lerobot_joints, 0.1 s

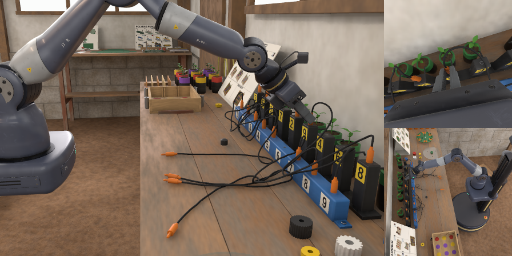R joints 8 56 57 14 24 -19, 796 -76 126, 70 1 -71, 1 -100 0, 11. Torso joints 484. Base. Camera 391 -924 373, 12 95 -30, 99 -12 0
{"j1.pos": 7.6, "j2.pos": 55.5, "j3.pos": 56.6, "j4.pos": 13.8, "j5.pos": 24.2, "j6.pos": -18.7, "grip.pos": 10, "t1.pos": 484.4, "forward.pos": 0.0, "left.pos": 0.0, "turn_left.pos": 0.0}

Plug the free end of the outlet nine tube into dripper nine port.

{"j1.pos": 7.6, "j2.pos": 55.5, "j3.pos": 56.6, "j4.pos": 13.8, "j5.pos": 24.3, "j6.pos": -18.6, "grip.pos": 19, "t1.pos": 484.4, "forward.pos": 0.0, "left.pos": -0.1, "turn_left.pos": 0.0}
